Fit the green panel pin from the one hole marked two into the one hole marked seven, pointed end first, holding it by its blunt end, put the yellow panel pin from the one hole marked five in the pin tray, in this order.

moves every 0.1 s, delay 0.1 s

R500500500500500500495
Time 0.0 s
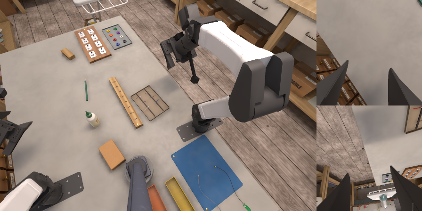C561 R519629374467581548414496448075 L378628309485584553585538463075

R494501494500498499500
R484502485499495498485
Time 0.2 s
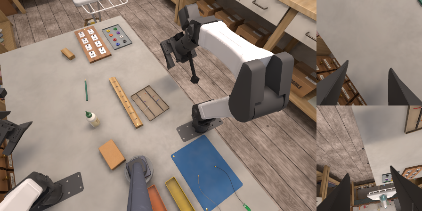C561 R518629374467581548415496448070 L378628309485584553585538463075

R472503473498490497500
R463504462497486495489
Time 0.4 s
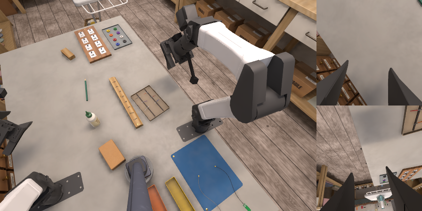C561 R515629372466581547417497445060 L378628309485584553585538463075

R460506456496483493500
R461507454495482491491
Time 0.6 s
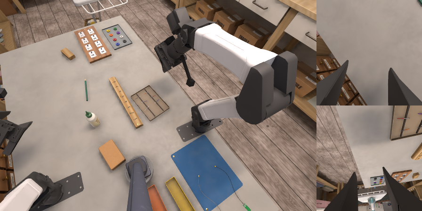C561 R508629367462582543423498437049 L378628309485584553585538463075

R465508455495482490500
R467507457496481490491
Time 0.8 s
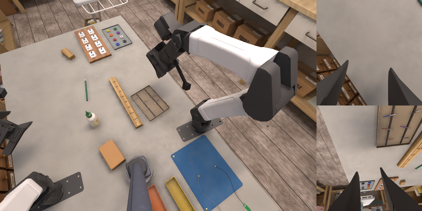C561 R501630360460584537431499428040 L378628309485584553585538463075

R467507458496481490500
R467508460496480491496
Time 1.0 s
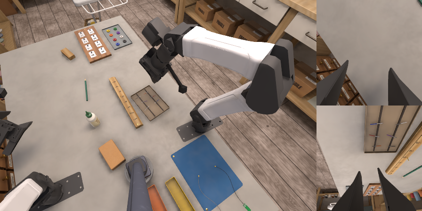C561 R495631353460586530440500420031 L378628309485584553585538463075

R466508460496480491500
R465508458497480491500
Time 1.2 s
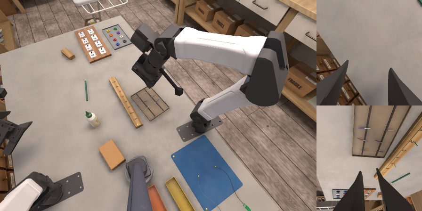C561 R489632346460589524450501414027 L378628309485584553585538463075

R464510457497480492500
R463514458497480492500
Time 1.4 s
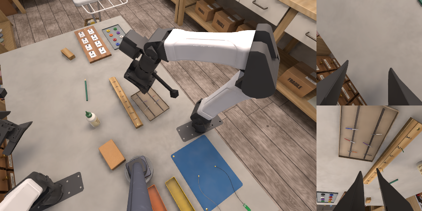C561 R483633340461591518460501408027 L378628309485584553585538463075

R467519464497483493500
R472522471498485494500
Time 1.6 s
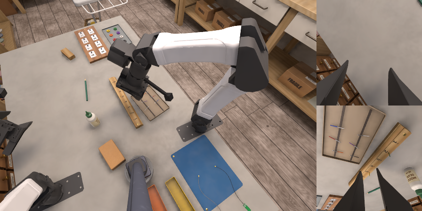C561 R478635333464592512471501404027 L378628309485584553585538463075

R477522478499489496500
R479519483499491498500
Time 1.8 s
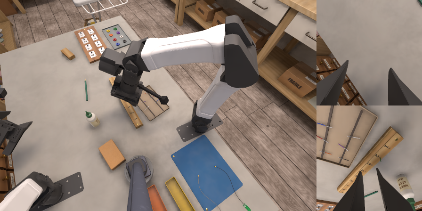C561 R474639329467594508478501402027 L378628309485584553585538463075

R483514489
hold
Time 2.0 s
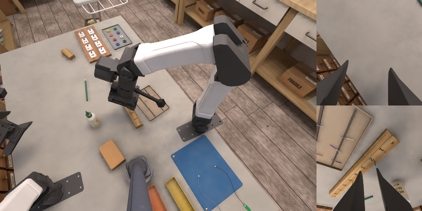C561 R472642326469595506482501402027 L378628309485584553585538463075

hold
hold
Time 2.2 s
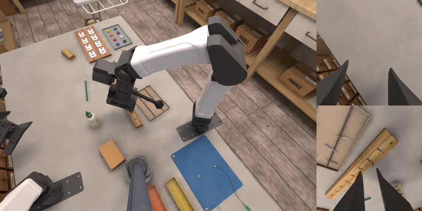C561 R471644325469595506484500401027 L378628309485584553585538463075

hold
hold
R497501499500499501494
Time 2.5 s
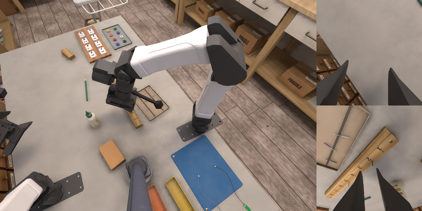C561 R470644325469595506484500401027 L378628309485584553585538463075

R494507497500500502500
R492513496501501502497
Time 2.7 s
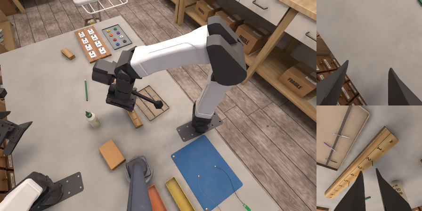C561 R470644325468595506484500401021 L378628309485584553585538463075

R491518496501501503500
R491518498501502504500
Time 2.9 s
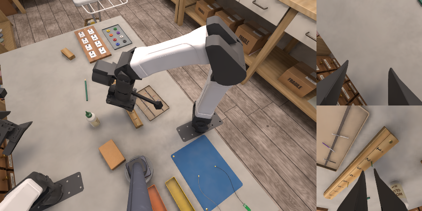C561 R470645324469595505484500401018 L378628309485584553585538463075

R491515500501502505500
R492511502
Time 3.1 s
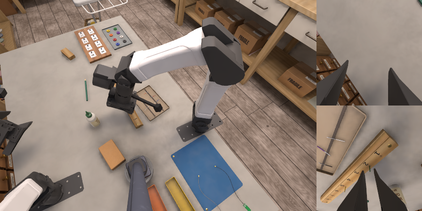C561 R470648323469595505484500401018 L378628309485584553585538463075

R492507502
hold
